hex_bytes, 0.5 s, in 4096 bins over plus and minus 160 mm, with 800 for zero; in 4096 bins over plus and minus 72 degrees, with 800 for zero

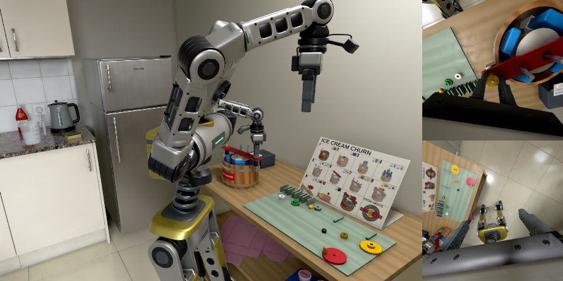R 241 137 733, 0 100 0, -38 0 -93, 110. L 216 524 1401, 0 100 0, 1 0 100, 25. Base. Camera 712, -1 30 95, 100 2 0

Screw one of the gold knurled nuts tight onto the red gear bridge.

8008008008008008000008007FE80080080076BA45800800800
